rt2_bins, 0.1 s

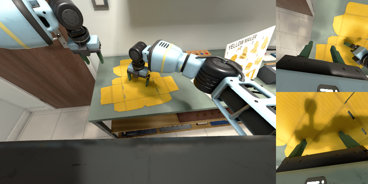R 575 -12 15, -1 0 -100, -43 -90 0, 110. L 579 209 174, 20 2 -98, 9 -100 0, 60. Base. Head -1 55. Camera 179 -2 470, 57 -1 -82, -2 -100 0

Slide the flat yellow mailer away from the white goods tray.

0 131 129 128 128 129 119 0 128 128 128 128 128 128 117 128 128 128 128 128
